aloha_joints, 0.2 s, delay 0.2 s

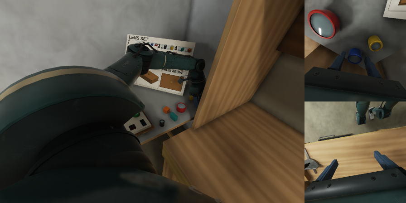R joints 124 70 -112 138 -75 89 -114, 297 -251 1071, 0 -1 -100, 0 100 -1, 110. L joints 79 49 -99 57 110 -64 -65, 572 377 881, 11 -27 -96, 92 40 0, 58. Torso joints 442. Base. Head 57 43. Camera 74 70 1376, 40 62 -68, 84 -54 0
[1.382, 0.858, -1.732, 0.990, 1.920, -1.114, -1.141, 0.53, 2.169, 1.224, -1.957, 2.410, -1.308, 1.556, -1.996, 1.00, 0.442, 0.000, 0.000, 0.000, 1.000, 0.750]

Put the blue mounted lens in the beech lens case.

[1.379, 0.858, -1.731, 0.989, 1.920, -1.112, -1.142, 0.48, 2.169, 1.223, -1.957, 2.410, -1.308, 1.556, -1.997, 1.00, 0.442, 0.000, 0.000, 0.000, 0.999, 0.750]
